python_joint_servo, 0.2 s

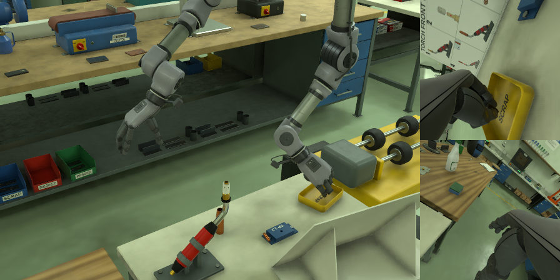R joints 53 -22 8 137 32 -135, 617 85 984, 0 0 -100, 100 0 0, 96, tips 15 -12 123, 26 105 124, 5 106 125, -16 106 122, -40 102 103. L joints -15 -6 55 -44 -77 104, 90 319 791, -53 0 -84, 0 -100 0, 0, tips 15 -39 124, 21 -56 126, 5 -52 124, -12 -43 56, -28 -40 51. Torso joints 715. Camera 1009 1249 1685, -41 -77 -49, -88 47 0
right.servo_j([0.922, -0.391, 0.136, 2.387, 0.565, -2.360])
right.gripper.move(0.096)
right.move_thumb(0.015, -0.012, 0.123)
right.move_index(0.026, 0.105, 0.124)
right.move_middle(0.005, 0.106, 0.125)
right.move_ring(-0.016, 0.106, 0.122)
right.move_little(-0.040, 0.102, 0.103)
left.servo_j([-0.270, -0.103, 0.952, -0.766, -1.351, 1.815])
left.gripper.move(0.000)
left.move_thumb(0.015, -0.039, 0.124)
left.move_index(0.021, -0.056, 0.126)
left.move_middle(0.005, -0.052, 0.124)
left.move_ring(-0.012, -0.043, 0.056)
left.move_little(-0.028, -0.040, 0.051)
torso.move(0.715)

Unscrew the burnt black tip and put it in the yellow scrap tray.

left.servo_j([-0.271, -0.103, 0.953, -0.765, -1.351, 1.827])
left.move_thumb(0.015, -0.040, 0.124)
left.move_index(0.021, -0.055, 0.126)
left.move_middle(0.005, -0.052, 0.125)
left.move_ring(-0.012, -0.042, 0.056)
left.move_little(-0.028, -0.041, 0.051)
